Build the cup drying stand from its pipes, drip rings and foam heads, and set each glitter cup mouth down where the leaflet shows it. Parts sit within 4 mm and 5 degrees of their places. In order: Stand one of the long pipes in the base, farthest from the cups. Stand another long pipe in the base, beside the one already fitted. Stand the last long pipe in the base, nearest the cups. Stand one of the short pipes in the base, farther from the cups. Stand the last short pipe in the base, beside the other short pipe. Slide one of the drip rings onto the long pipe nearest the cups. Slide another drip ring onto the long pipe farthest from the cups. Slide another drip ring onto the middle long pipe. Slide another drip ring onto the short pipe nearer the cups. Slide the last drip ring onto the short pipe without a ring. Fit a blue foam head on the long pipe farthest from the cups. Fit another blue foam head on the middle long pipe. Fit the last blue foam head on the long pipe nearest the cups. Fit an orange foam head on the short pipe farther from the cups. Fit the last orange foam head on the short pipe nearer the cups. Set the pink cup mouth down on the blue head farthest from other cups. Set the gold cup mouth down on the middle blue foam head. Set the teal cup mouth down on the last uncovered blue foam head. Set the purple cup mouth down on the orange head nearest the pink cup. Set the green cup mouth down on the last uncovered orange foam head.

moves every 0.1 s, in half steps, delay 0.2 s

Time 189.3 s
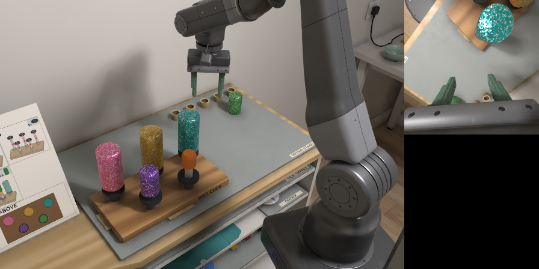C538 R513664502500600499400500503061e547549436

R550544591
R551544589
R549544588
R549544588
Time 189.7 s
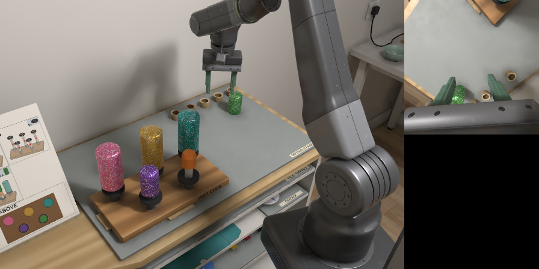C538 R523674521500600499400500503061e546558452

R548542586
R545540581
R537532565
R527522546
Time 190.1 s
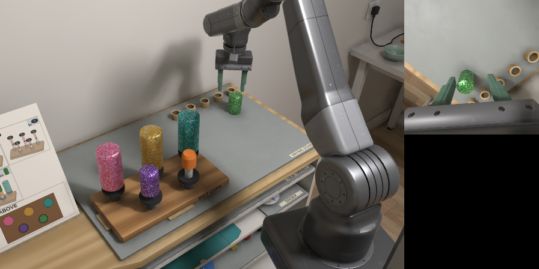C538 R533683540500600499400500503061e548569467

R514510524
R505502507
hold
hold
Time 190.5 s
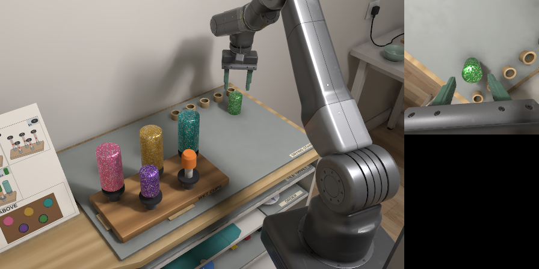C538 R537687547500600500400500503061e549574472

hold
hold
R500498497
hold
R500498497
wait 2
R498516499
R498536499
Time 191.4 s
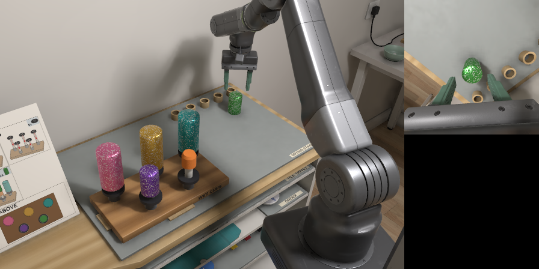C538 R537686547500600500400500503061e549574472

R498556499
R501562498
R501554498
R501536498
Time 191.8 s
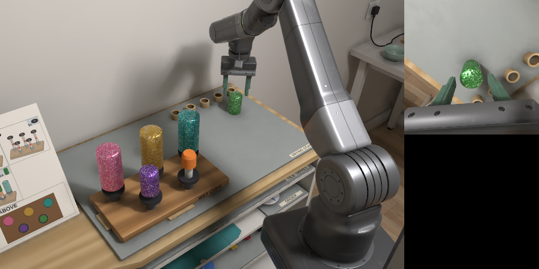C538 R536695547501600500400501503061e548579476

R501516498
R501504498
hold
R501498498500500500483
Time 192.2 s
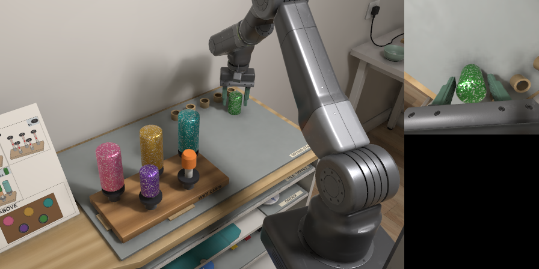C538 R536702547500600500400500503061e547582478

hold
hold
hold
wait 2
R500488497
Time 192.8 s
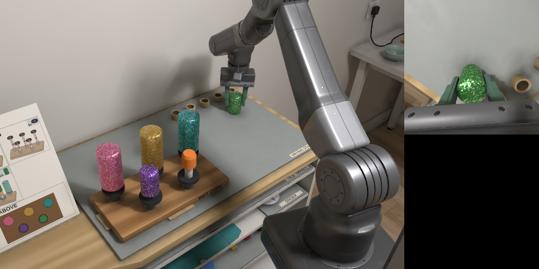C538 R536702547501600500400501503045e547582478

R500470497
R498448493
R496428483
R487424463
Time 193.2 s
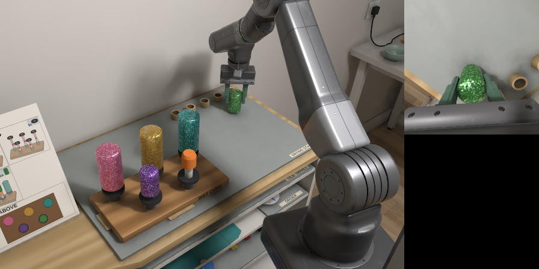C538 R536697546500600500400500503045e548579476

R477432440
R469440422
R468444414
R468446414
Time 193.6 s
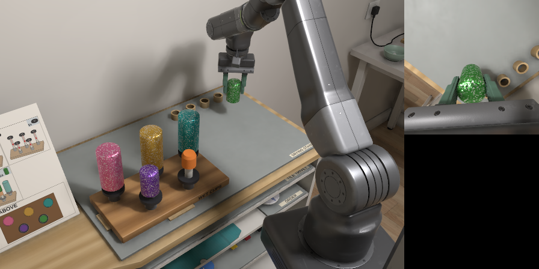C538 R532682535500600500400500503045e548566464

R468446414
R468446414
R468446414
R468446414
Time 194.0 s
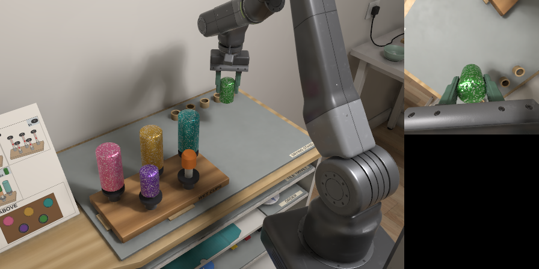C538 R524671517501600500400501503045e548554448

R467446411
R467446411
R468446414
R469450412
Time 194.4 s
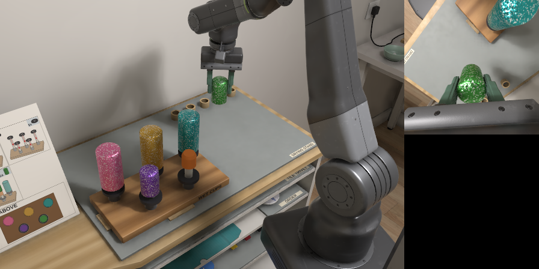C538 R517659498501600500400501503045e551546431

R466458409
R464470405
R464484403
R464498403
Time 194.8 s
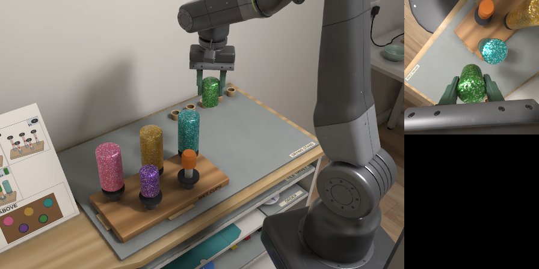C538 R509651479501600500400501503045e556540417

R463508404
R466524412
R473544426
R481552445499500502500
